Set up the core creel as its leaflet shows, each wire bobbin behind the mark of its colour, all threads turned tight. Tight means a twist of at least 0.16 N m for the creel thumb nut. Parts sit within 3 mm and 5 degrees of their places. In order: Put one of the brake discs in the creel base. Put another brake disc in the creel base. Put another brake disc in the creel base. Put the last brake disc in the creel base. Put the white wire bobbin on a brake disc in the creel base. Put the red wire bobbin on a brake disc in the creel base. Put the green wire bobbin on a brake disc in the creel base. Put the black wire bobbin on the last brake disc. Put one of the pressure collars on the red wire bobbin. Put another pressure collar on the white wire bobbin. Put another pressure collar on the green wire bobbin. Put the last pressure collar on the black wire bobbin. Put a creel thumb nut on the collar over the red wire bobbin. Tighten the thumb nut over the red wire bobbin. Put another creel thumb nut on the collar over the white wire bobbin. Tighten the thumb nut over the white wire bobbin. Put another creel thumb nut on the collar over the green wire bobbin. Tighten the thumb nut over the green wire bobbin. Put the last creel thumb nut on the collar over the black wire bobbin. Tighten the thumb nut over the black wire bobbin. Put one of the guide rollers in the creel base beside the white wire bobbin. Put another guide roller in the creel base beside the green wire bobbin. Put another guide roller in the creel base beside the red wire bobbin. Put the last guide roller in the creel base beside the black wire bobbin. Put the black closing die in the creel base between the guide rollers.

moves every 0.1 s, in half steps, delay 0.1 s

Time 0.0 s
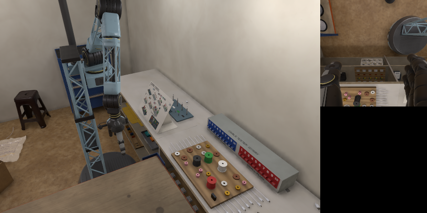C532 R439715500500600499462501592152t500408676i530590678m500590678r470590678e439544554

hold
Ri500503499r500503499
Ri500513494r500513494
Ri500520490r500520490
Ri500527483r500527483
Ri500521485r500521485
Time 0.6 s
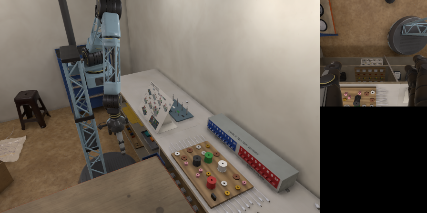C532 R439715500500600499462501592152t500407676i530610668m500590678r470610668e439544554

Ri500514489r500514489
Ri500507494r500507494
hold
hold
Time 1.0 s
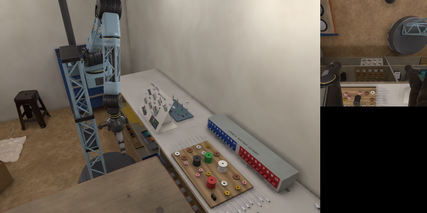C532 R439715500500600499462501592152t500407676i530624657m500590678r470624657e439544554

R505498506t500504500m500497500
R513496511502500500500t500507500m500493500
R529490523502496500500t500510500m500490500
R546486537500494500500t500510499m500490499
R566480556500484500500t500509499m500490499
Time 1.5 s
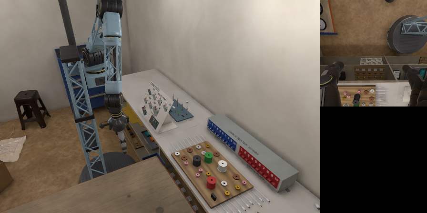C532 R443714503500600500460500592141t500416676i530625657m500581679r470625657e442542558

R584474572500472500500t500508500m500490500
R593472581500454500500t500507500m500490500e529472567
R595472587500440500500t500506500m500489500e521470566
R589474587500428500500t500507500m500489500e514474559
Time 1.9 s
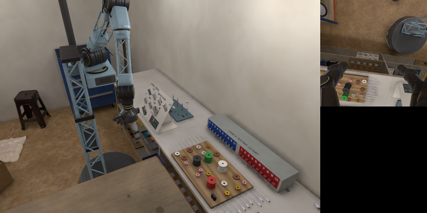C532 R461709518500600500438500579119t500426676i530625657m500568678r470625657e448537572

R581476582502424500500t500507500m500489500e507476550
R571478583502422500500t500508499m500489500e502478542
R567480582502422500500t500509500m500489500e500480540
R565480584500424500500t500509500m500489497e500482538
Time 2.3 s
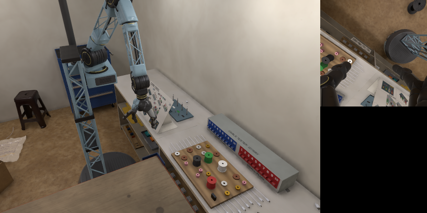C532 R477704536500600500406500534097t500434676i530625657m500554678r470625657e449532582

R561482588500424500500t500509500m500489492e500484536
R556484591502422498500t500509500m500489488e500484536
R552486593502422498500t500509500m500490486e499486534
R548486596502424500500t500509499m500496492e499488530
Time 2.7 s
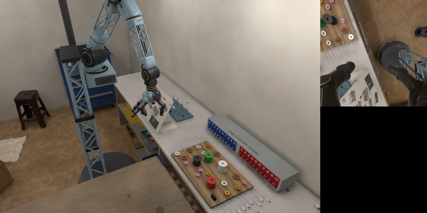C532 R490700555500600500403500477072t500444676i530625657m500539668r470625657e449529590

R546486598502424500500t500510495m500497495
R540490598502424500500t500511490
R534492601502422500500t500511485
R529492604502422500500t500509489m500499499
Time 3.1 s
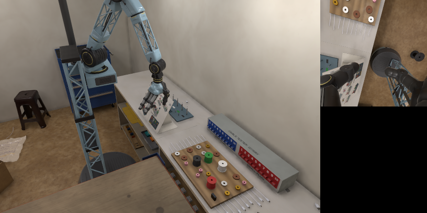C532 R499698575500600500430500429054t500457669i530625657m500534661r470625657e450527598

R525492604502424500500t500508498i500497503m500491496r500497503
R519494607502424498500t500496504i500501500m500500499r500501500e500494522
R515494607502422498500t500498499m500502501e500496520
R509494606502422500500t500499496i500501499r500501499e502496522
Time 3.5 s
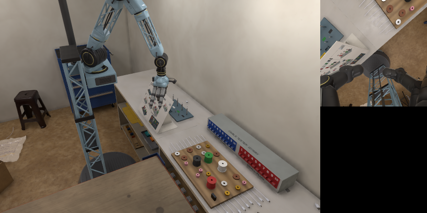C532 R504697598500600500480500402045t500463664i530625657m500531659r470625657e450525604

R505494608502424500500e504498524
R501496608502424500500t500501497e504498524
R495496607502424500500i500502498r500502498e506500523
R489496606502422500500e506500523
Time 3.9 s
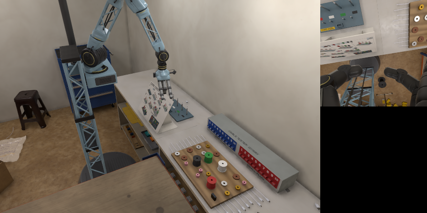C532 R505696620500600500536499407047t500463659i530623659m500534660r470623659e451525610

R485498606502422500500e508502523
R481498607502424500500e510504523
R477498609502424502500e510504523
R471498612502424502500e513504529
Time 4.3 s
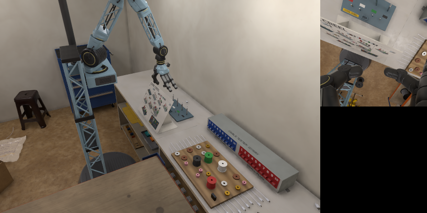C532 R501695643500600500581499441047t500464658i530623659m500534660r470623659e453525616

R464500620502428500500e514506537
R458498623502438500500e513504547
R454498621500452500500e513506553
R459500609500468500500e511506553
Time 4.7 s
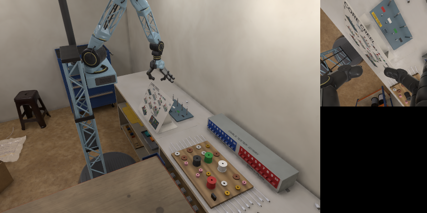C532 R493695668500600500599500487047t500464658i530623659m500534660r470623659e456526626

R465502590502482500500
R474500563502492502500
R482498540
R492500521
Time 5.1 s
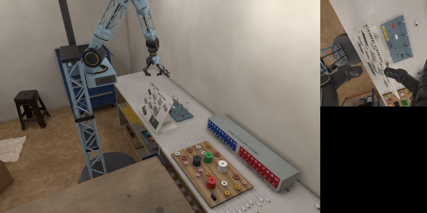C532 R487695685500600500600500500047t500464658i530623659m500534660r470623659e457527635

hold
hold
hold
R498490500t500499501m500502501
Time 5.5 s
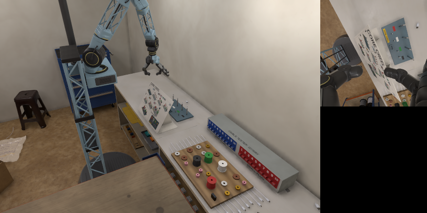C532 R486695687500600500600500499047t500464658i530623659m500534660r470623659e457527635

R494482503
R481472514
R467466528500498500500
R445468548500490500500
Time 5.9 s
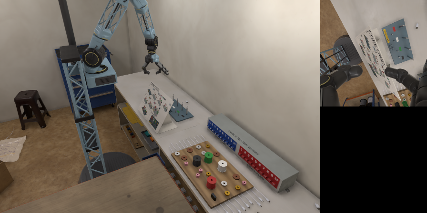C532 R484691689500600500600500500049t500463659i530623659m500535661r470623659e452523635

R426476562500482500500
R413484573500468500500e478490536
R405490578500458500500e488498537
R404494580500454502500
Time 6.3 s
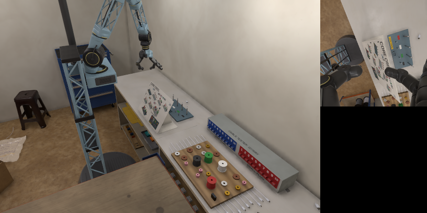C532 R467686702501600500599499517049t500463659i530623659m500535661r470623659e446521643

R404496580500452502500
R404498580500452502500
R405498578500454502500
R409498576502462502500e504514554
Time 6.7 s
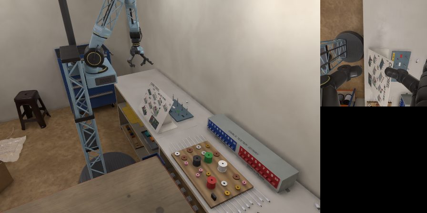C532 R447685719500600499587500549049t500463659i530623659m500535661r470623659e444522654

R413498573502472502500e504516554
R426500562500484500500e497514551
R441500548e492510543
R461498532e493504529
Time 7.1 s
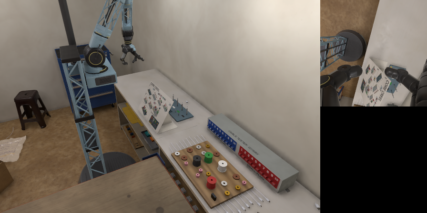C532 R430685733501600499577500564049t500463659i530623659m500535661r470623659e443525665

R476498519502500502500e496502517
R489500507
R496500502
hold
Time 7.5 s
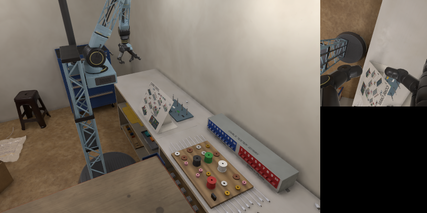C532 R425685737500600500577500564049t500463659i530623659m500535661r470623659e443525667

hold
hold
B500500498
B500500493
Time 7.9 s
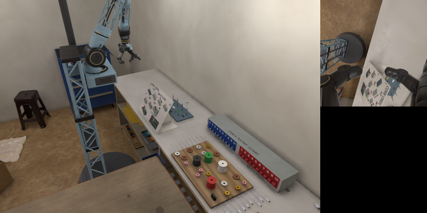C532 R425685737500600500577500564049t500463659i530623659m500535661r470623659e443525667

B500500488
B500500483
B500500478
B500500473
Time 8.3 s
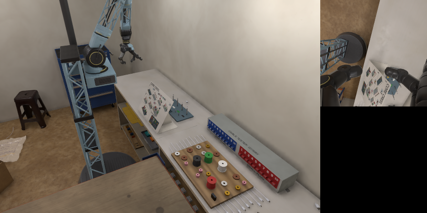C532 R431685735500600500580500560049t500463659i530623659m500535661r470623659e445525664

R502500500 B500500469
B500500465
B500500460
B500500456
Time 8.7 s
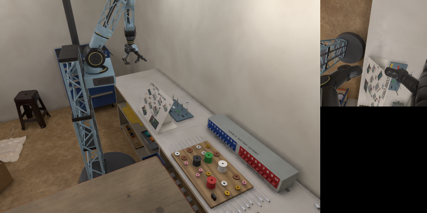C532 R442685728500600500585500552049t500463659i530623659m500535661r470623659e449525656

B500500451
B500500447
R501500497 B500500443
B500500440
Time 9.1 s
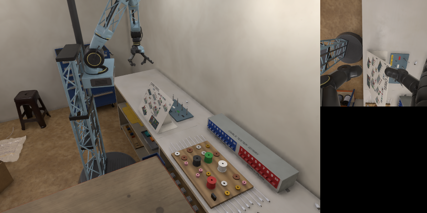C532 R457685716500600500592500539049t500463659i530623659m500535661r470623659e453525644

B500500437
B500500434
B500500430
B500500427
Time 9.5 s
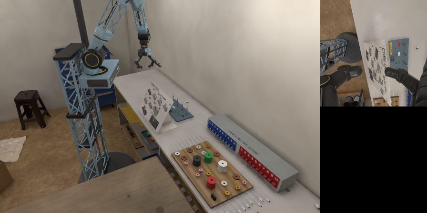C532 R473685699500600500598500520049t500463659i530623659m500535661r470623659e456525629

B500500425
B500500423
B500500421
B500500419
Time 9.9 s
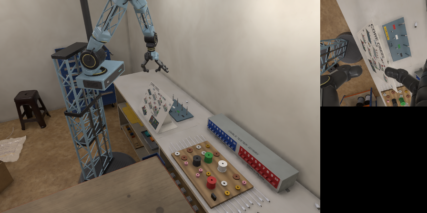C532 R488685674500600500600500498049t500463659i530623659m500535661r470623659e455525610

B500500417
B500500416
B500500415
B500500415
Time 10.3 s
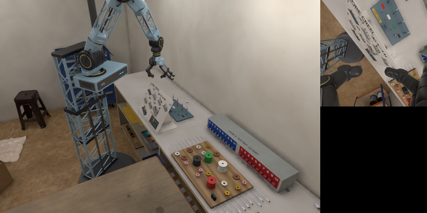C532 R497685645500600500597500474049t500463659i530623659m500535661r470623659e449525591

B500500415
B500500415
B500500414
B500500415
